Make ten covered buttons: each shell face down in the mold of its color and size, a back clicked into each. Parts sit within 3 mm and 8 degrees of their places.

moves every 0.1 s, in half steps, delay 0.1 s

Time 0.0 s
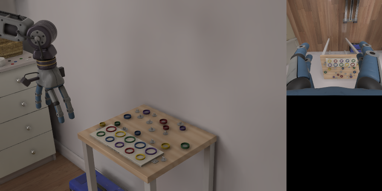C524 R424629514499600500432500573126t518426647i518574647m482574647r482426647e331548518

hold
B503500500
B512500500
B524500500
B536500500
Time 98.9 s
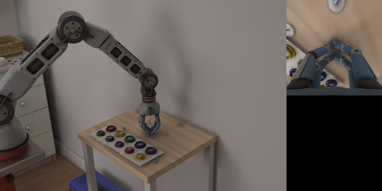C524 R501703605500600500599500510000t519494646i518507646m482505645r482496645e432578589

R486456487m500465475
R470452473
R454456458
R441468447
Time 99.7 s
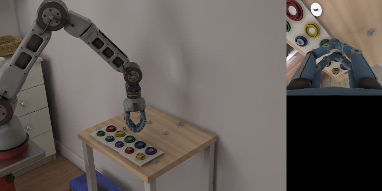C524 R484691590500600500599500510000t519495646i518508646m482505645r482496645e416563579

R482526482
R494512492
hold
hold
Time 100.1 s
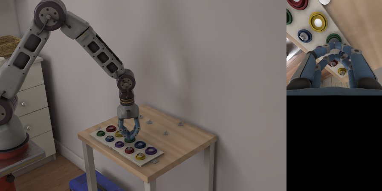C524 R479696585500600500599500510000t519495646i518508646m482505645r482496645e416563578

R500514500
R499526498
R499530498
R500528500
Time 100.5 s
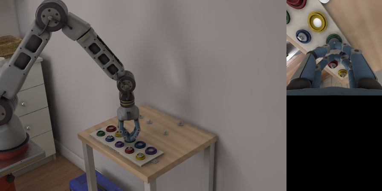C524 R479699585500600500599500510000t519495646i518508646m482505645r482496645e418564578

R500526500
R500528500
R500528500
R500524500
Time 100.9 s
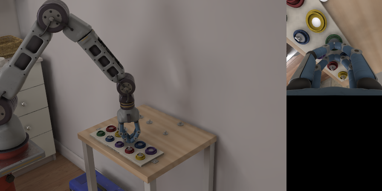C524 R479700585500600501599500511000t519494645i518507646m482505645r482496645e419565577

R500502500
R498480501
R498476501
R500486500
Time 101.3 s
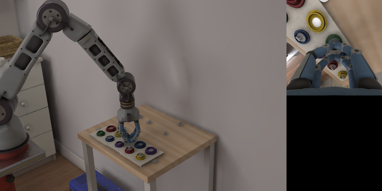C524 R479698585500600501599500510000t519494646i518507646m482505645r482496645e418564577

hold
hold
R500510500t500521488i500470481m500472483r500527482
R500518500t500508496i500489495m500490495r500510495
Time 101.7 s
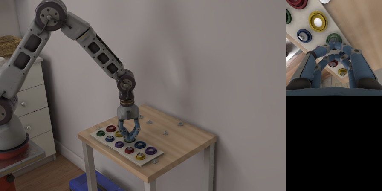C524 R479697585500600500599500510000t519494646i518507646m482505645r482496645e417563578

R500514500t500499500i500500501m500500501r500500501
Ri500500499m500501500r500499500
Ri500500499
Rt500500499i500500499m500500499r500500499
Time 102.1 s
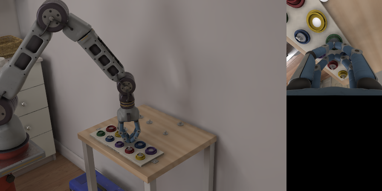C524 R479699585500600500599500510001t519492646i518509647m482507646r482494646e418564578

Rt500498499i500502499m500502499r500498499
Rt500494500i500505500m500505500r500494500
Rt500494501i500505500m500505501r500494501
Rm500505501r500494501
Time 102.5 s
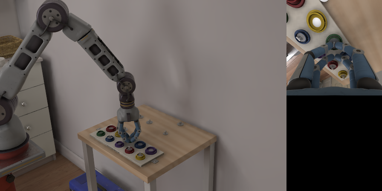C524 R479699585500600500599500510006t519489646i518511646m482509645r482492645e418564578

R500498500m500504501r500496501
R508484503t500498500
R520470508500502500500r500498500
R539466516500512500500
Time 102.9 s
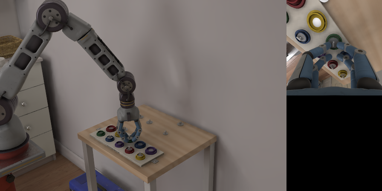C524 R479698585500600500599500510014t519485647i518515646m482514646r482486646e418564578

R557472523500522500500
R570482527500526500500
R579488532500528500500
R583498534500528500500
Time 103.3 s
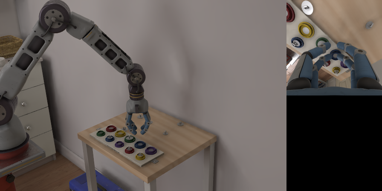C524 R491692590500600500600500497015t519484646i518515646m482515646r482484646e421566580

R583504534500528500500
R578516530500528500500
R570524527501526497500
R548532520501526497500
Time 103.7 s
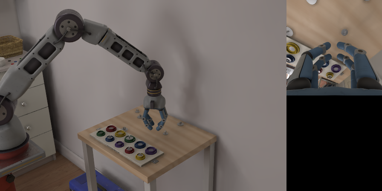C524 R508692597499600500597501475015t519484646i518515646m482515646r482484646e432577584

R529532512500526500500
R513520504500516500500
R503506501
hold
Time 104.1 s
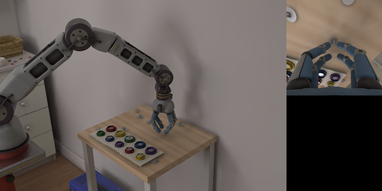C524 R516698600499600500591500459015t519484646i518515646m482515646r482484646e438585586

hold
R500518500t500501500i500499500m500499500r500501500
R500534500t500504500i500496500m500495500r500504500
R500528500
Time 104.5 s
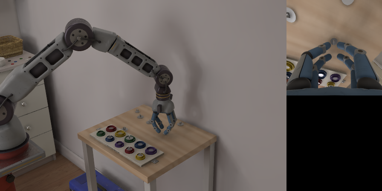C524 R516700600500600500591500459015t519484646i518515646m482515646r482485646e438585586

Rt500504500i500496500m500495500r500504500
Rt500504500i500496500m500495500r500505500
Rt500504500i500496500m500495500
Rt500504500i500496500m500495500r500505500
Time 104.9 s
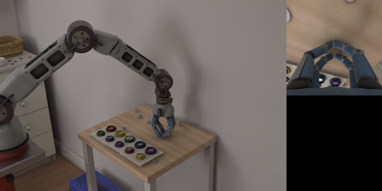C524 R516703600500600500591500459005t519489646i518510646m482509647r482489646e439587586

Rt500502500i500498500r500505500
Rt500504498i500493497m500493497r500507497
R499498498t500515492i500478488m500478487r500521488
R494484496t500524486i500465477m500466476r500533477
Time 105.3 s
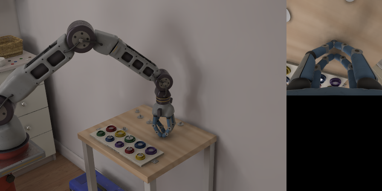C524 R516703600500600500591500459000t519492646i518508646m482506647r482494646e439587586

R485466492t500526483i500463473m500463472r500536473
R465458484r500535474
R444460475i500464474
R428464465t499525484
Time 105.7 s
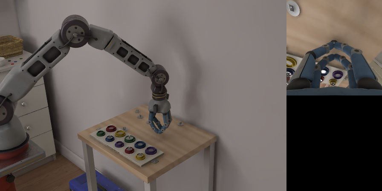C524 R510696597500600500591500459000t519494645i518507646m482504645r482495645e435581584

R416472460
R411482458
R410490456
R410496456
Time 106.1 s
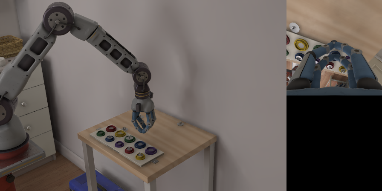C524 R492691588500600500591500459000t518494645i518507646m482504645r482495645e422568580

R411500458
R415508460
R422514461
R440522470
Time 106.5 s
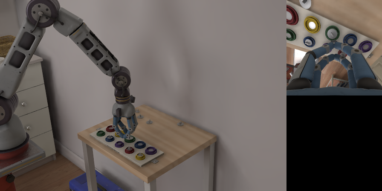C524 R473692579500600500591500459000t518494645i518507646m482504645r482495645e411559575

R461524482
R482518491
hold
hold
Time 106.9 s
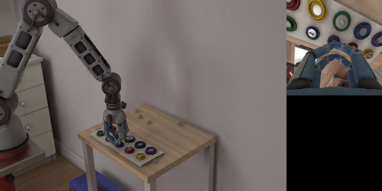C524 R465696576500600500591500459000t518494645i518507646m482504645r482495645e409557573

hold
R500500500
R500502500
R500514500
R500526500
R500530500
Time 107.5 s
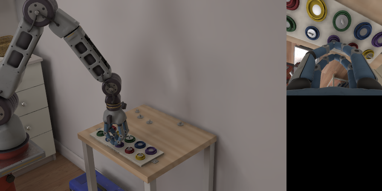C524 R466697576500600500591500459000t518494645i518507646m482504645r482495645e410558573

R500526500
R500524500
R500526500
hold
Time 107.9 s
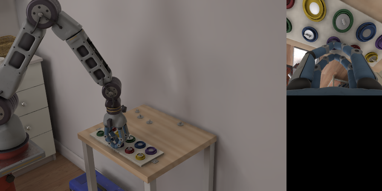C524 R466700576501600501591500459000t518493645i518506644m482504645r482495645e412559573

R499520498
R499498498
R500476500
R500476500
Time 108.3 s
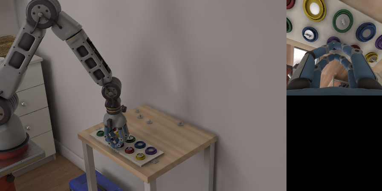C524 R466700576500600501591500460000t518493645i518506645m482504645r482495645e412559573

hold
R500498500
hold
R500500500t500520489i500472483m500471481r500528482
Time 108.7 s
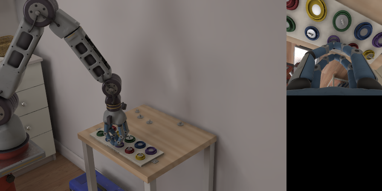C524 R466697576500600500591500459000t518493645i518506645m482504645r482495645e410558573

R500508500t500507497i500490495m500489495r500510495
R498516501t500499500i500499500m500500501r500500501
R498512501i500501500m500501500r500499500
Rt500500499
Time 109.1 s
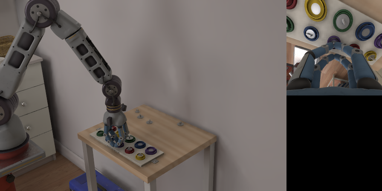C524 R465699576500600500591500459001t518491645i518508645m482506647r482493646e411559573

Rt500500499i500500499m500500499r500500499
Rt500498499i500502499m500502499r500498499
Rt500492501i500508500m500508500r500492500
Rt500488501i500511501m500512500r500490500
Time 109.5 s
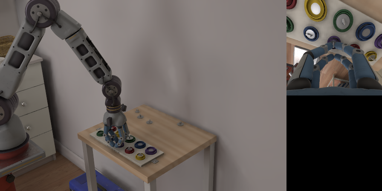C524 R465699576500600500591500459004t518489644i518509645m482507646r482491645e411559573

Rt500487502i500509502m500510501r500491501
Rt500495501
Rt500501501r500497501
Rm500502500
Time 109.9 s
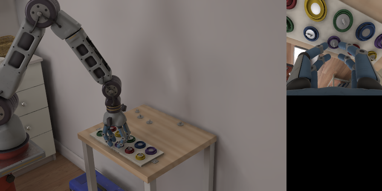C524 R465699576500600500591500459025t518478646i518519647m482518646r482482646e411559573

R501498502t500501500i500498500m500498500r500501500
R505486511t500503500i500497500m500497500r500503500
R510474524t500503499i500496499m500497499r500504499
R517472547500488500500t500513496i500484494m500484494r500516494
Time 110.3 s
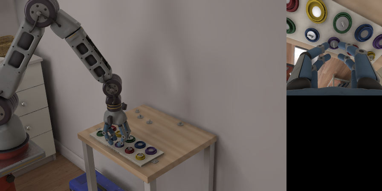C524 R466697577500600500591500459020t518481647i518517647m482517647r482483646e410558573

R524476569500476500500t500502500i500499500m500499500r500501500
R532480585500472500500t500505499i500493498m500493498r500507498
R536486592500472500500t500496502i500507503m500507503r500493503
R537492598500472500500r500495502
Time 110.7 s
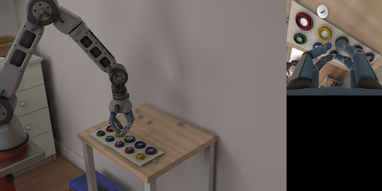C524 R472692593500600500597500475006t518487645i518510644m482510644r482490644e409558580

R537494598502470499500
R537498598502470499500
R536502596500472500500
R537508598500472500500
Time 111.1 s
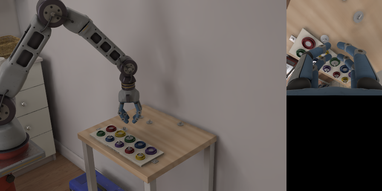C524 R480691614500600500600500497015t518485646i518515647m482515647r482485646e414563590

R537510595502472499500
R535516590502472499500
R531522583500470500500
R523530562500470500500
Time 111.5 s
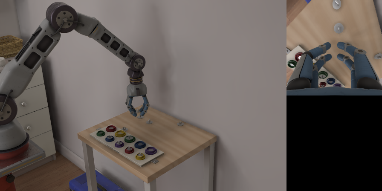C524 R488693635500600499598500519015t518484646i518515647m482515647r482485646e420571601

R514530540502474499500
R507518519502484499500
R503506505
hold
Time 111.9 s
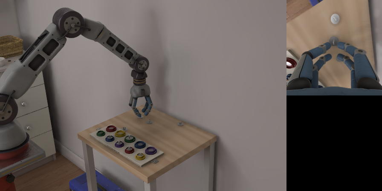C524 R491698642500600500594500534015t518484646i518515647m482515647r482485646e424578608

hold
R500520500t500502500i500498500m500498500r500501500
R500536500t500505500i500495500m500495500r500505500
R500528500
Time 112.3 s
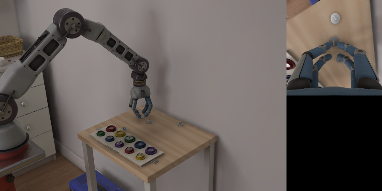C524 R491701642500600500594500534013t518485646i518515647m482515647r482485647e425579608

Rt500505500i500495500m500495500r500505500
Rt500505500i500495500m500495500r500505500
Rt500505500i500495500m500495500r500505500
Rt500503500i500497500m500495500r500505500
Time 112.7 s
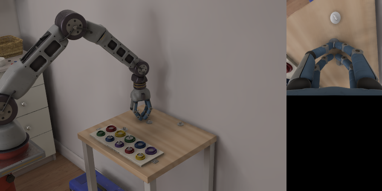C524 R491703642500600500594500534002t518492647i518509647m482509647r482491647e426580608

Rt500505498i500491496m500493497r500507497
Rt500516491i500476486m500479487r500521487
R499498498t500525484i500464475m500467476r500533476
R495482496t500527482i500462472m500464473r500535473
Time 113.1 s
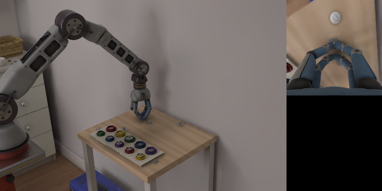C524 R491703642500600500594500534000t518493646i518508646m482505645r482495645e426580608

R488464490i500462473r500535475
R471456474
R455456456t501525484
R440462441
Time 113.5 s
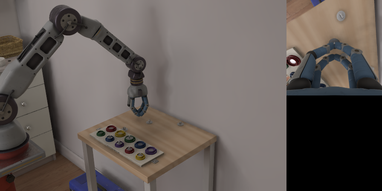C524 R486696638500600500594500534000t518494645i518508646m482505645r482495645e422575606

R431474432
R425486428
R425494428
R428504429
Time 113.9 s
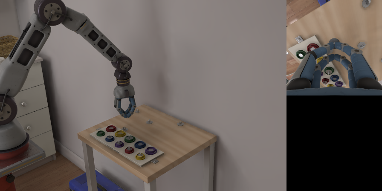C524 R471691623501600500594499534000t519494646i518508646m482505645r482495645e411563597

R434514437
R451522453
R467526470
R483518484
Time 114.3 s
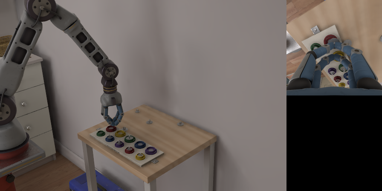C524 R458694611500600500594499534000t519494646i518508646m482505645r482495645e404557590

hold
hold
hold
R500514500
R501526497
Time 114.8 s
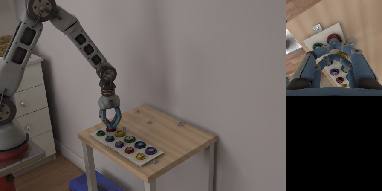C524 R457696610500600500594500534000t519494646i518508646m482505645r482495645e404557590

R501530497
R500528500
R498524501
R500528500
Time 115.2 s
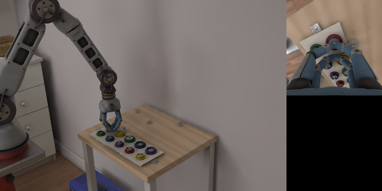C524 R457700610500600501594500534000t519494645i518507645m482505645r482495645e408559591

hold
R498522501
R498500501
R498478501
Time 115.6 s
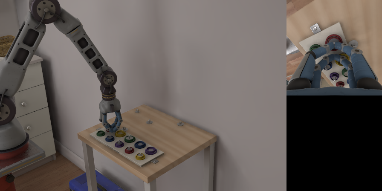C524 R457700610500600502594499534000t519494645i518507645m482505645r482495645e408559590

R500476500
R500486500
hold
hold
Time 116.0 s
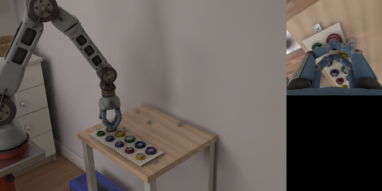C524 R457697610500600500594500534000t519494645i518507645m482505645r482495645e405557590

R500502500i500464476m500466476r500533477
R500510500t500513494i500481491m500482491r500518491
R500516500t500499500i500499500m500499500r500501500
R500512500i500500499m500501500r500499500
